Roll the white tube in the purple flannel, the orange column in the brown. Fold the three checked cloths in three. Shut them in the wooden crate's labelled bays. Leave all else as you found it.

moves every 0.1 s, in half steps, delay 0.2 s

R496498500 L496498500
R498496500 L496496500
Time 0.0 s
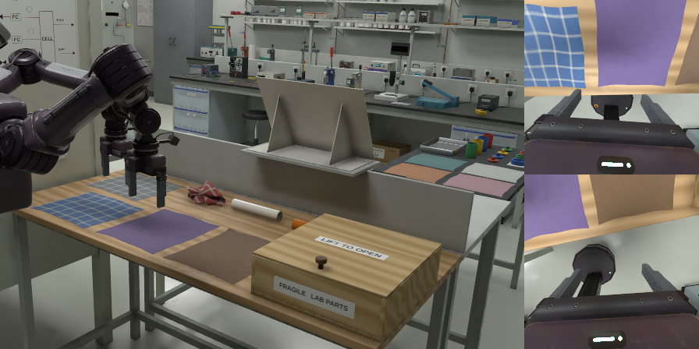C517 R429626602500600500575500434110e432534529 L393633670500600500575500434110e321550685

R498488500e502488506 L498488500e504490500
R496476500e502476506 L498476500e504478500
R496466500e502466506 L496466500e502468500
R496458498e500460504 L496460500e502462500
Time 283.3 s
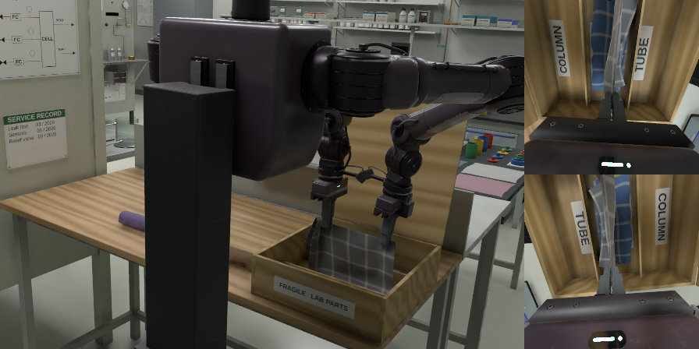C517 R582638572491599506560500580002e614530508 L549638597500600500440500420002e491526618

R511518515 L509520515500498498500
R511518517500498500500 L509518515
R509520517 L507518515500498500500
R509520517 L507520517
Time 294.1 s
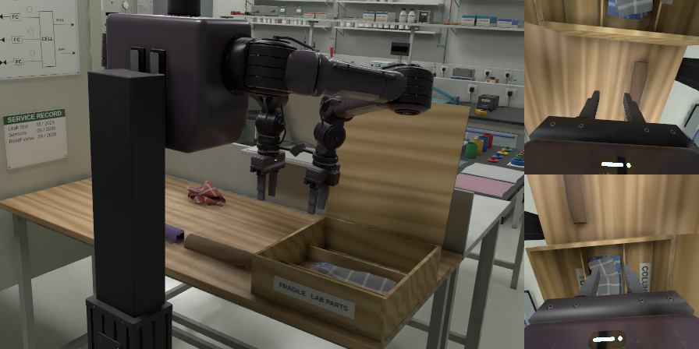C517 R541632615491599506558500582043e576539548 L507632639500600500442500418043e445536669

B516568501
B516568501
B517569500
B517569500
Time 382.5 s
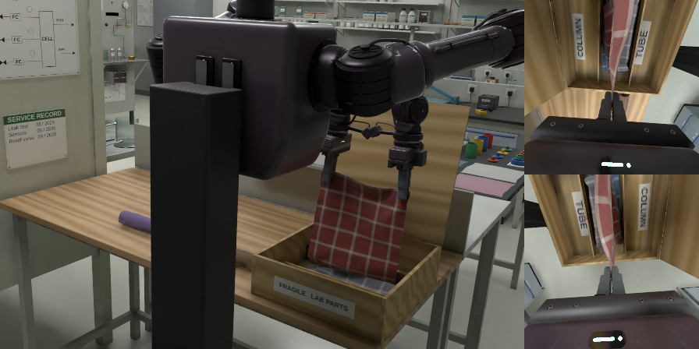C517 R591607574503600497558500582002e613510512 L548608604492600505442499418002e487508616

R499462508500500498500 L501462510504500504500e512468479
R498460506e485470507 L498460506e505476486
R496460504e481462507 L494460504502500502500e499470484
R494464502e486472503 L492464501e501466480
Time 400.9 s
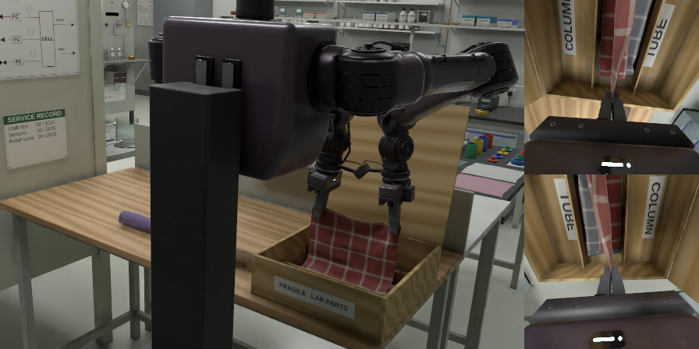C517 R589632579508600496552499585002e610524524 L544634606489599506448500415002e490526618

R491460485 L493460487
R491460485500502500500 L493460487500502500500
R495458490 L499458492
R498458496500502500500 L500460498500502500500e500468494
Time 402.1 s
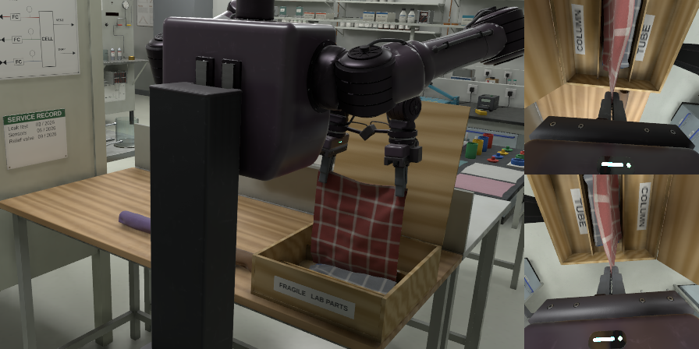C517 R590606576507600495556500583002e610508517 L546608606490599506444499417002e487507616

R502464498500502500500e492480497 L502462502e501478490
R500470500 L502468502500502500500
R500478502 L502478502
R500486500e492486503 L500488502
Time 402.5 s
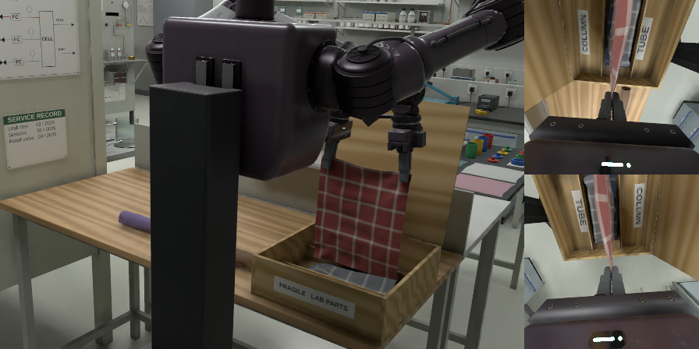C517 R592597577507600495558500582002e609501515 L548599607490599507443500418002e487500613

L498494500
hold
hold
hold
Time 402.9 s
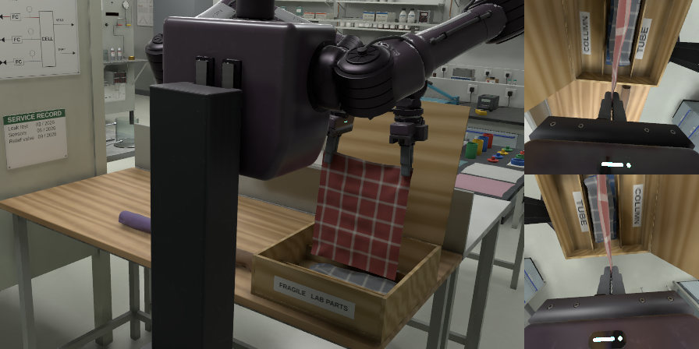C517 R592594577507600495558500582002e608498514 L549596608490599507442500418002e487498612

hold
hold
hold
hold
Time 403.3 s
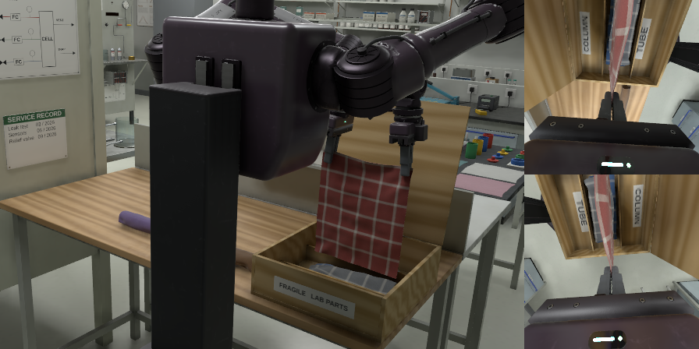C517 R592594577507600495558500582002e608498514 L548596608490599507442500418002e487498612

hold
hold
hold
hold
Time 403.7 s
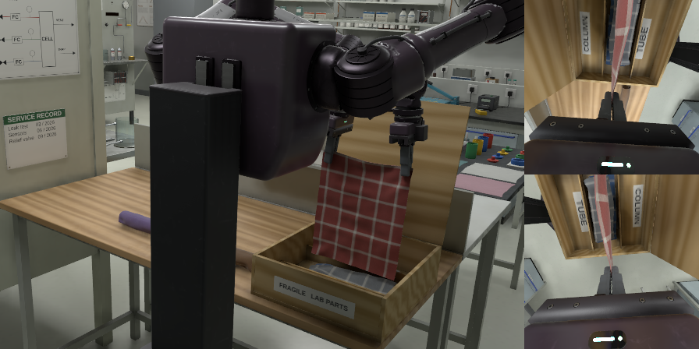C517 R592594577507600495558500582002e608498514 L548596608490599507442500418002e487498612

hold
hold
hold
hold
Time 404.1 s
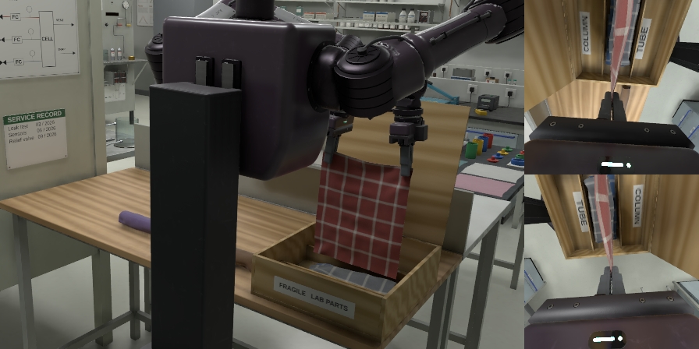C517 R592594577507600495558500582002e608498514 L548596608490599507442500418002e487498612

R498498500 L498500500
R498500500 L498502500
R498504502 L498506502
R500508504 L500508504
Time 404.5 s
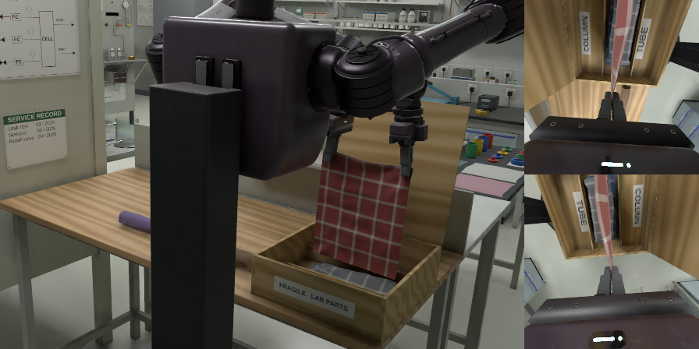C517 R592594577507600495558500582002e608498514 L549596608490599507442500418002e487498612

R502510504 L502512504
R502512504 L502514506
R500512502 L500514504
R498512502 L498514500
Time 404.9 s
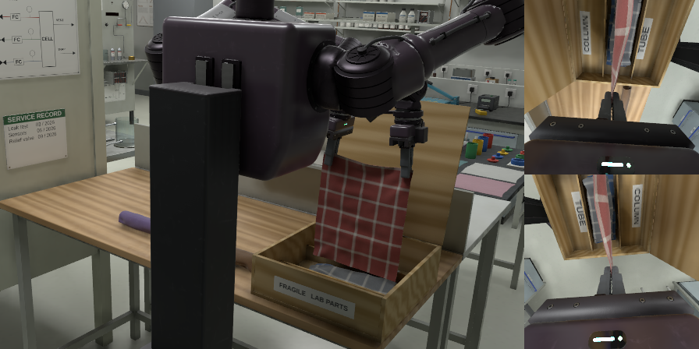C517 R593596578507600495558500582002e608499515 L549598609490599507442500418002e488500612

R498512500 L496516498
R496512496 L494516496
R493514491 L493516491
R489516487 L491516489
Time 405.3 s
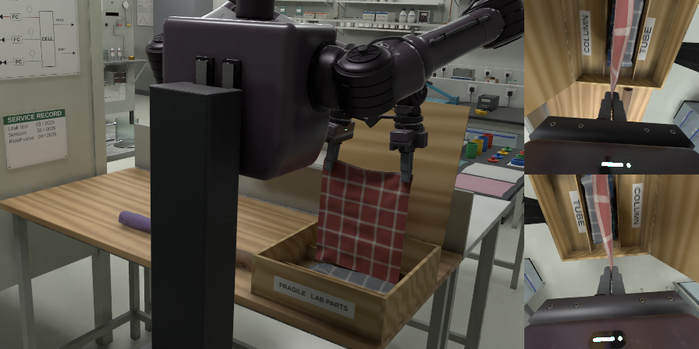C517 R593599579507600495558500582002e608501517 L550602609490599507442500418002e489502613

R487516485 L489516487
R487516485 L487516485
R487516485 L487514485
R487516485 L487514485
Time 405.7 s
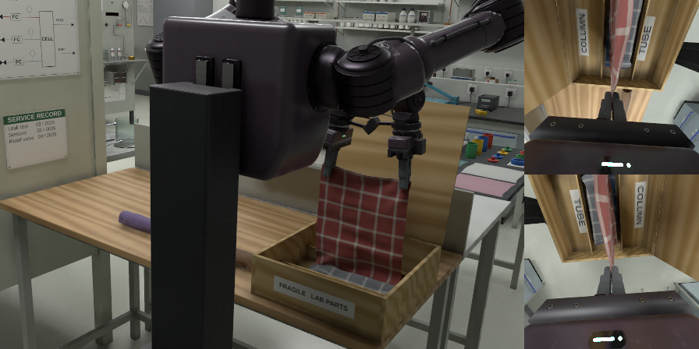C517 R592603576507600495558500582002e609503516 L548606607490599507442500418002e489504614

R487516485 L487516485
R487516483 L485520483
R487518483 L485520483
R485520483e500506506 L485518483
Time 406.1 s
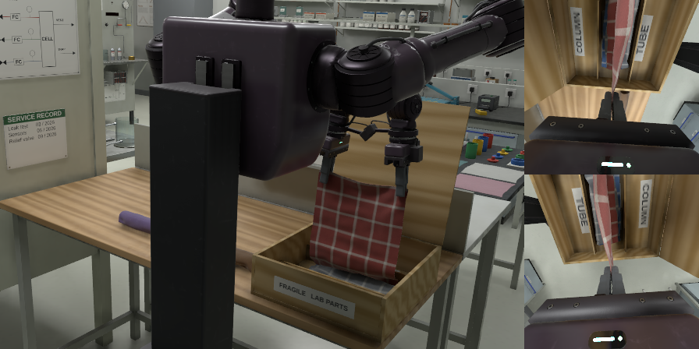C517 R589607573507600495558500582002e610505516 L546610604490599507442500418002e488506615

R485520483 L485518483
R485518483 L485520483
R485518483 L487520483
R487518483 L487518483e506506498
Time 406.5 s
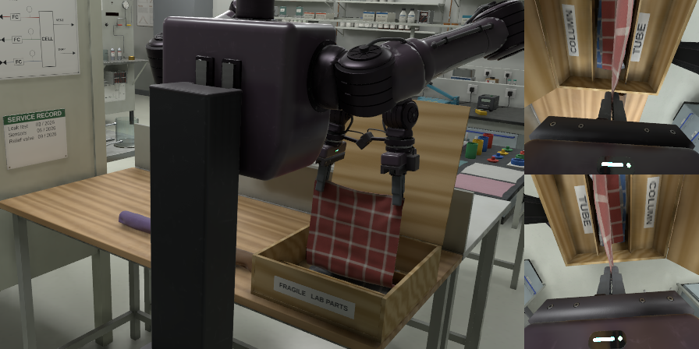C517 R587611570507600495558500582002e611506515 L543614600490599507442500418002e489508615

R487518483 L487518483
R487518483 L485518483
R485518483 L485520483
R485518483 L485518485
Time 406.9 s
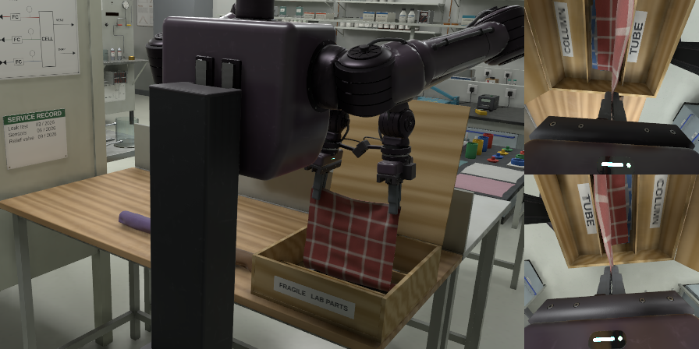C517 R584616566507600495558500582002e611509515 L541619597490599507442500418002e489510615

R485518483 L485518483
R487518483 L485518483
R487516485 L487516485
R489514487e504516500 L489514487
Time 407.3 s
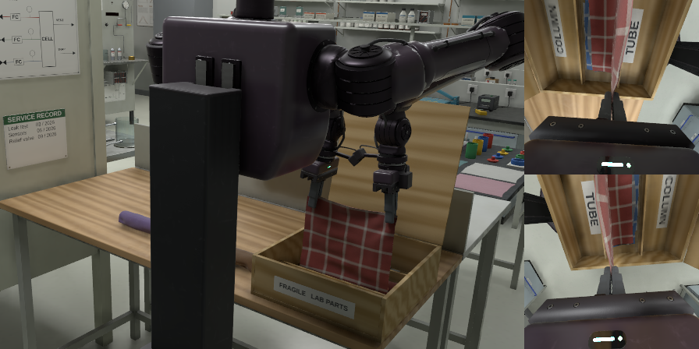C517 R582620563507600495558500582002e612511515 L538623593490599507442500418002e490513616

R491508491e504520500 L493510489
R494504494e504518498 L494504494
R496502496e502512500
L496500498
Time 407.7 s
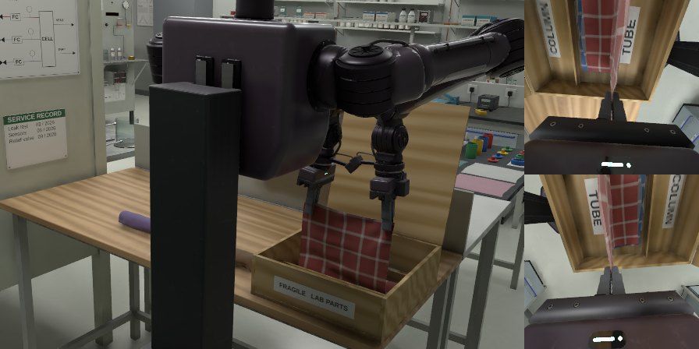C517 R580623560507600495558500582002e613514515 L537626591490599507442500418002e491515616

hold
hold
hold
hold
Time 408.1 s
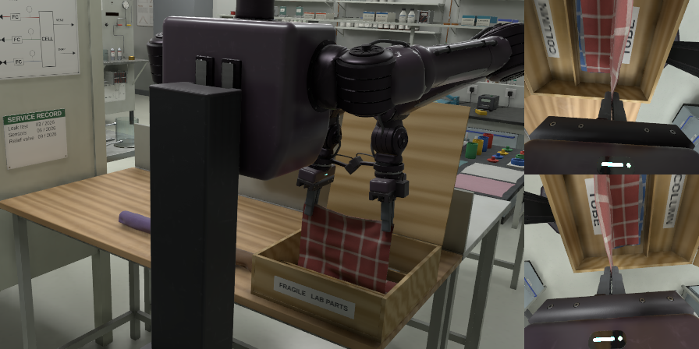C517 R580624560507600495558500582002e613516514 L536627590490599507442500418002e491516616

hold
hold
hold
hold
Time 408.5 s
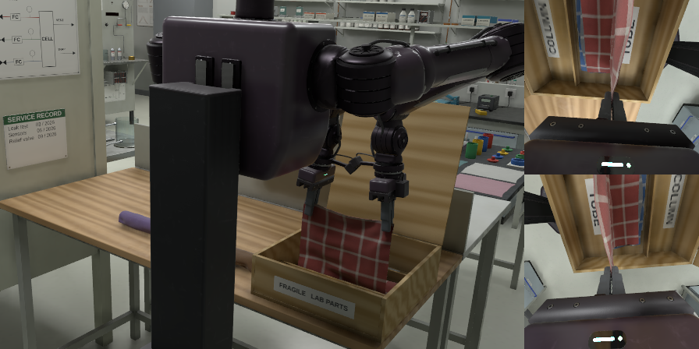C517 R580624560507600495558500582002e613516514 L536627590490599507442500418002e491515616

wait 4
R500498502 L498500502
R502500504 L500500504
R503502508498500500500 L503500508498500502500
R505502512498500502500 L505502512
R509502519498498502500 L507504515496498502500
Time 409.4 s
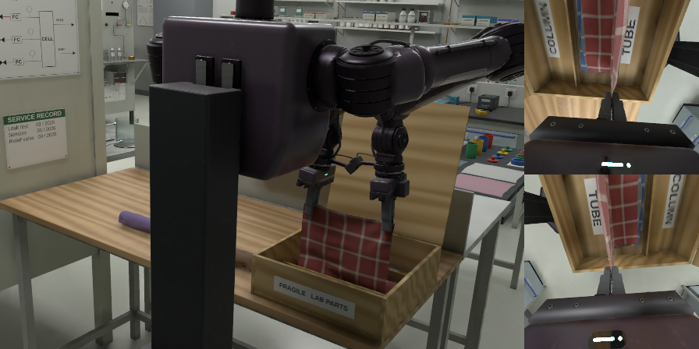C517 R580624560507600495558500582002e613516515 L537627591490599507442500418002e491516616

R511502519496498502500 L509504517496498502500
R511504519496498502500 L509506519496498502500
R510508521496498504500 L509508517496498502500
R511512519496500504500 L509510515496498504500
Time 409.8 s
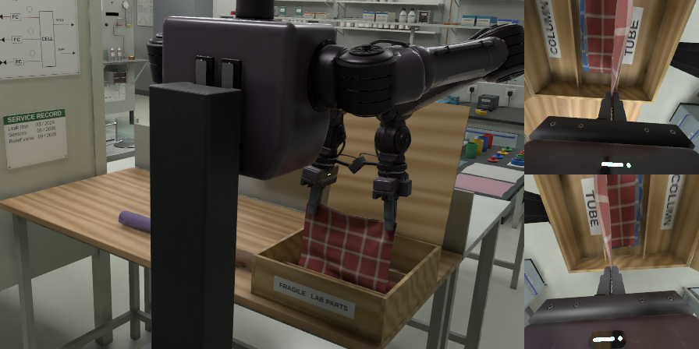C517 R583625564506600492557503582002e612516517 L539628594488599504443496418002e491517616

R511514517496500504500 L509514517496500504500
R511514517496498502500 L509516517496500504500
R509514519494498502500 L509516515494498504500
R509516519494500504500 L507516515494498504500
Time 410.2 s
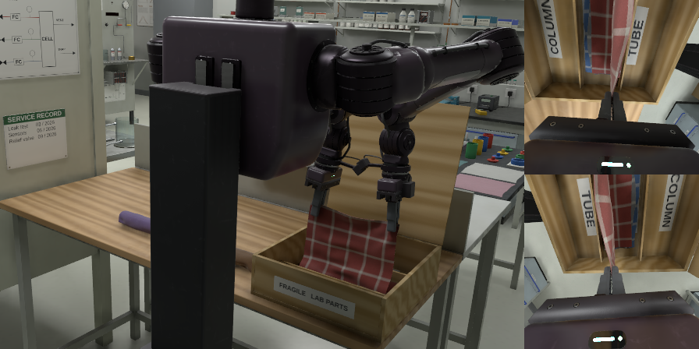C517 R586628569503599489556508582002e611518521 L541630598485599500444492417002e493519616

R509516517496500504500 L507516517
R509516517 L507518517498500502500
R509518515 L509518515
R509520515500500500500 L509518515
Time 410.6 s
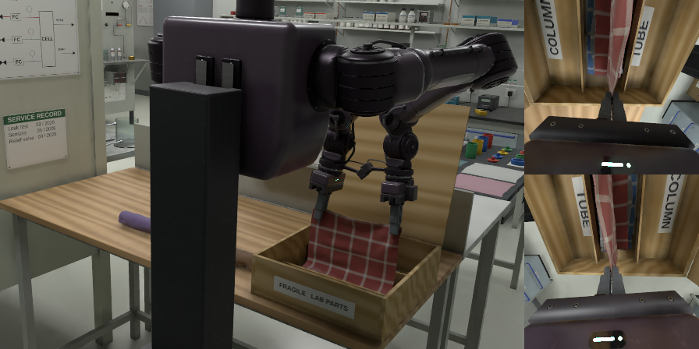C517 R588631573500599484555513583002e609521526 L544634602483598496445487417002e495523614

R509520515 L507520517
R507520517 L509520517
R507520517 L507520517e510532495
R507520515e491526515 L505522514502500498500e508530495
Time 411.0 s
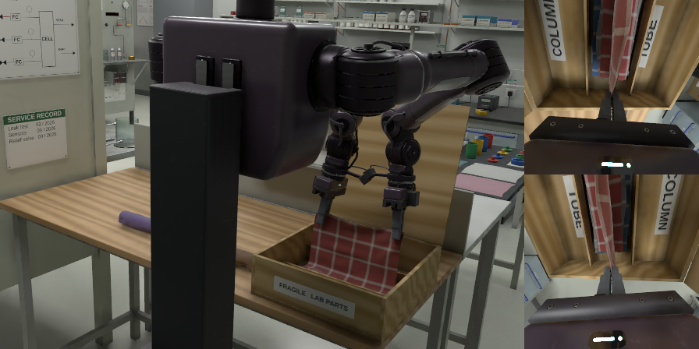C517 R591636577500599484555514583002e607524529 L546639606482598495445486417002e498526613

R507520513504500496500e493528510 L505522512504500496500
R505522510506500494500e495522508 L507520511506500494500e508518495
R505522508508500495500 L505520508506500494500e502526498
R504520504508500495500 L502520506506500494500e500526500
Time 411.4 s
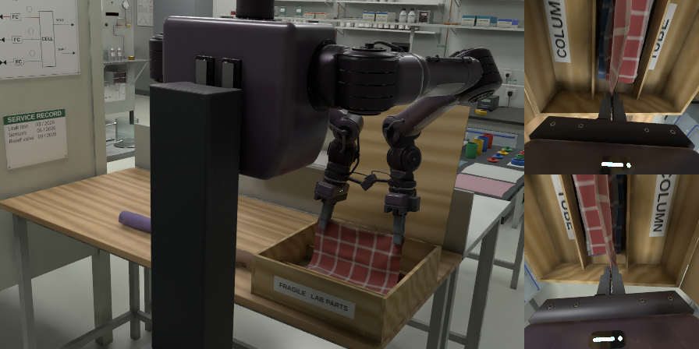C517 R593641580501599485555512583002e606529531 L549644609483599497445488417002e499531612

R500516504508500495500 L500518504508500495500e498524500
R496514500508500495500 L496516498508500495500
R496510496508500495500 L494510496508500495500
R496506496506500496500 L496504498506500496500
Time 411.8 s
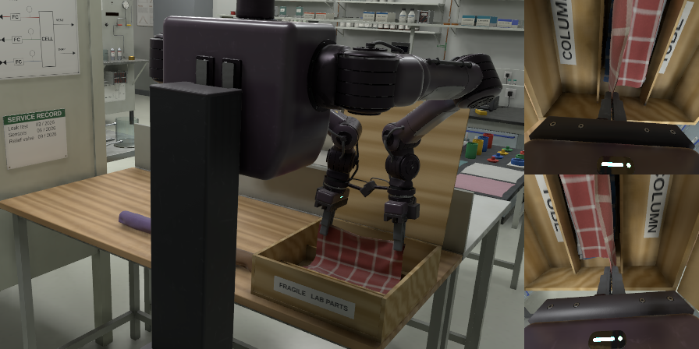C517 R594646582505599491555505583002e606531531 L550649611487599502445494417002e498536612

R496502496 L496502498504500498500
L496500498502500498500
L496500498
hold
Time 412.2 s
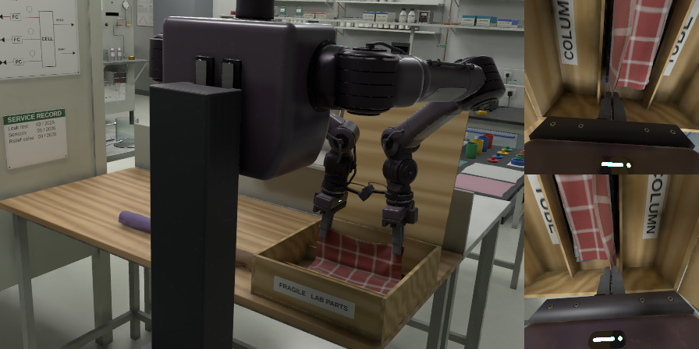C517 R594648582507600495555500583002e607532529 L550651611490599507445500417002e498537612

hold
hold
hold
R496500498502500498500 L496498498502500498500
R494500496504500496500e505510490 L494500496
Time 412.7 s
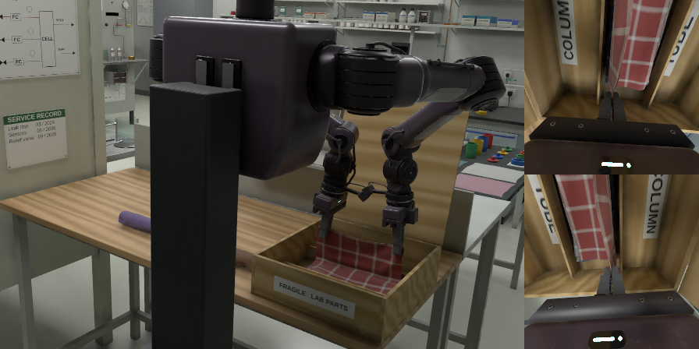C517 R594648582507600495555500583002e607532529 L549651611490599507445500416002e497537613

R493502491506498494500e509516483 L491502491506498496500
R493502487511498493500e511514481 L489502485511498493500e487508507
R489506483513500491500 L487502481513500491500e481518511
R485506483515500491500 L485504481515500491500
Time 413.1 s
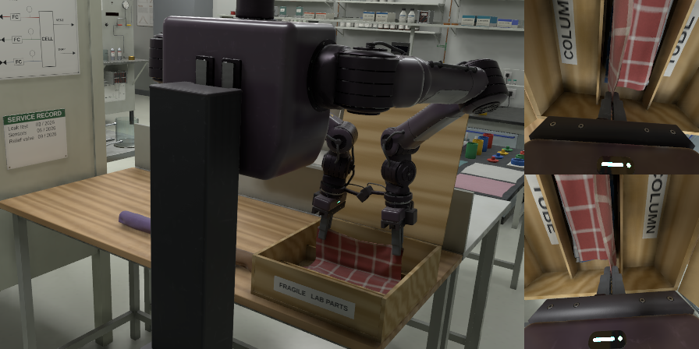C517 R593648581509600498555497584002e608534527 L549651610491599509446503416002e497536613

R483508483515500491500 L485508483515500489500
R485510481515500491500 L485510483515500489500
R487512481515500491500 L485510483515500491500
R487514483515500491500e508524479 L487512483515500491500
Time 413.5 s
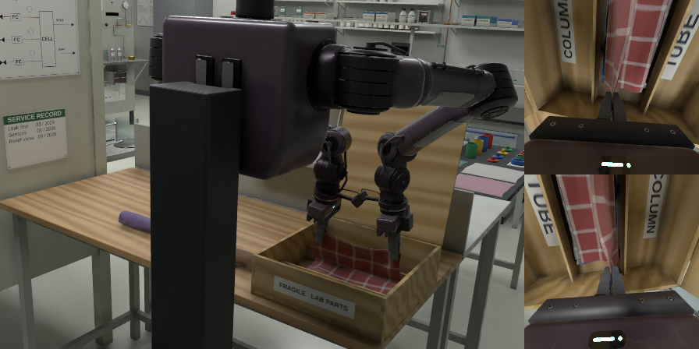C517 R591650577516598508554484583002e611535522 L546652606499598519446516417002e493539615

R487514483515500489500e510532473 L487512483515500491500
R487514483515500489500 L487512483515500491500
R487516483515500491500 L487514483515500491500
R487516485515498491500e503526480 L487516485515500491500e505528488
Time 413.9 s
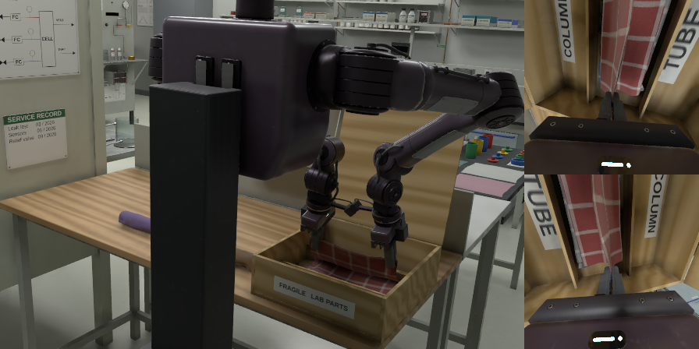C517 R589653573523595519552472580002e613540517 L544655602505595530448528419002e494541614

R487518487515498491500e504532474 L489516487515500491500e501534490
R489520487515500491500e501528480 L489516487515500489500e499536490
R491520489517500491500e499526484 L491518487515500489500e499536488
R491518491517500489500e499526484 L491520489515500491500e499538486
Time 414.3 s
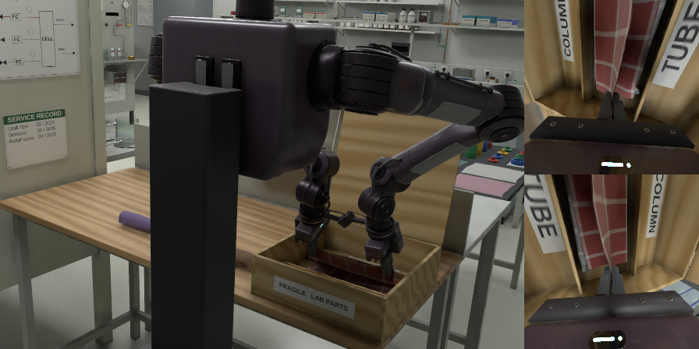C517 R586657570529591529549460577002e614545512 L542659599511591540450540423002e495547612

R493518491513500491500e497522490 L493516491513500491500e499534488
R495516492511500493500e496516496 L492514493511500493500e497528490
R496508496508500495500e498510496 L494510496508500495500
R496504498504500496500e498508496 L496504498
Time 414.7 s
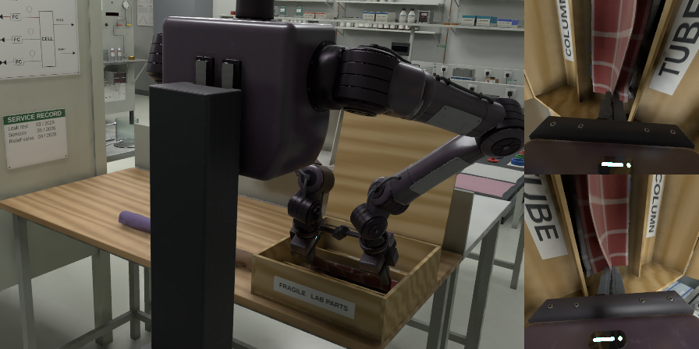C517 R585662568536585538546448572002e613551509 L540663597518585550454552428002e494555610

Re500504498 L496502498502500498500
hold
L498498500
hold
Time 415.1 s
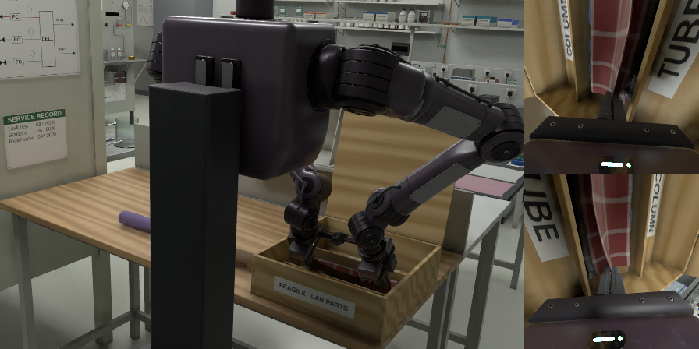C517 R585663568538583542545444570002e613552508 L540665596520582553455556430002e494557608

hold
hold
hold
Re500504494
R496498498500500500510 L496498498500500500510
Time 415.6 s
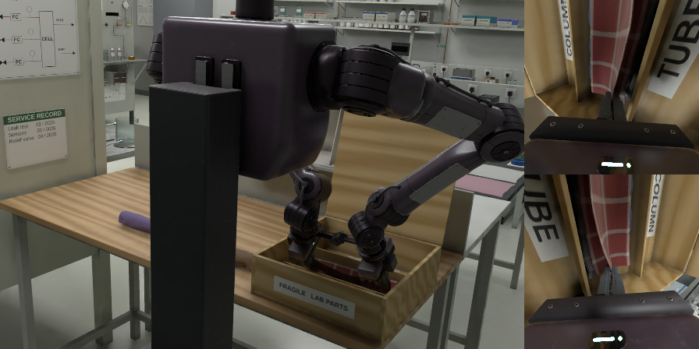C517 R585663568538583542545444570002e613552508 L540665596520582553455556430002e494558608

R496498498502500500507 L496498498500500500507
hold
hold
hold
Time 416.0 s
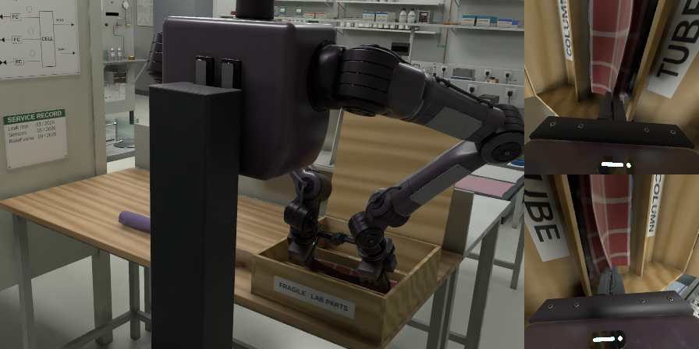C517 R585663567538583542545444569005e613553507 L540664596520582553455556430002e494557608

hold
R498498498500500500507 L496498498500500500507
R496494496 L494494496
R493488491500500500509 L492488493500500500509
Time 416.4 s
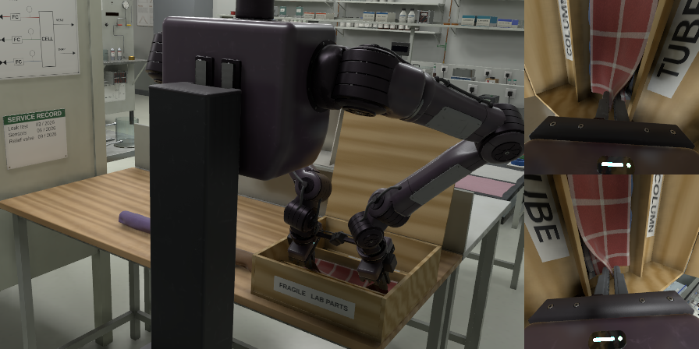C517 R585663567538582542545444569008e613553507 L540664596520582553455556430008e494557608

R491484491 L493484491
R491482489 L491482489
R491480487 L489480487
R489476487500500498504 L489476487500500500504
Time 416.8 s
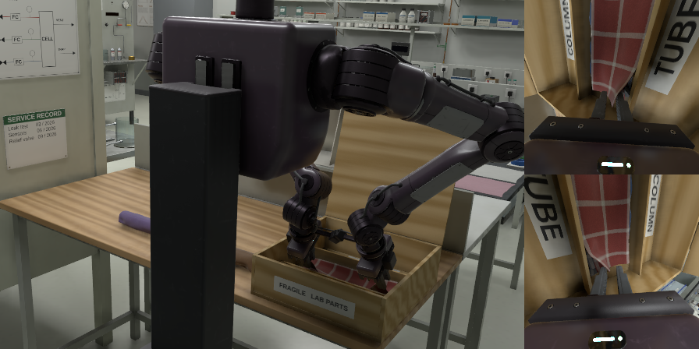C517 R584661566537583542545444569017e614552506 L539662595520582553455556430017e494557609

R489472489 L489474487
R491470487496500502505 L487470489498500500504
R493470485491500507500 L484468493492500503500
R497470486487500511506 L484468497483502507507
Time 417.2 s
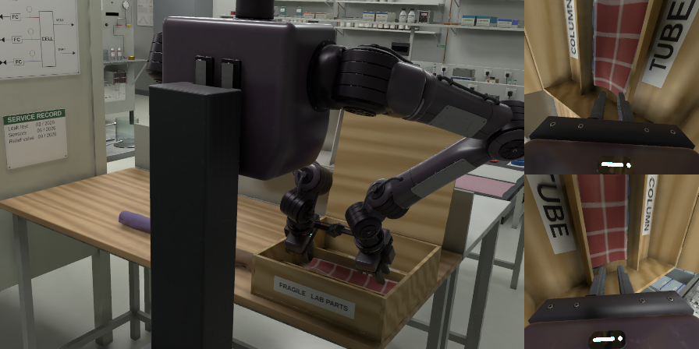C517 R582655563538583542545444570026e615550503 L537657592520583553455555430025e493557609

R501470486483500515500 L484466503477504508500
R505468484481500519506 L484464505475506510506
R505468484479500518500 L484466505473506512500
R509466485479502518507 L483466507473504510507e452458530
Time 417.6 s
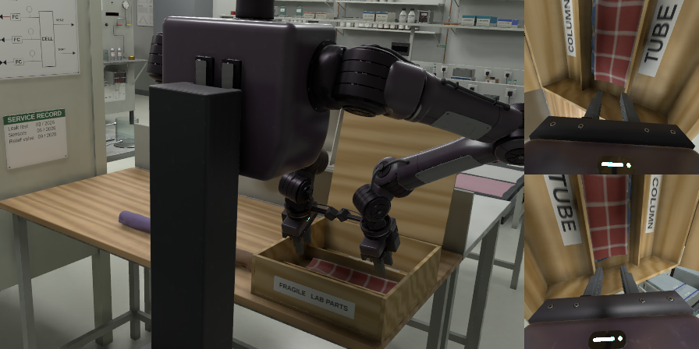C517 R582649560529590533550457575038e616550494 L534649592516590541451543425037e487551616

R511468485477502518500 L483466511473504510500
R515468485477502518508 L483466513473504512508
R517468487479502518500 L483468515473502512500
R515470489481502519505 L483470515475502510505
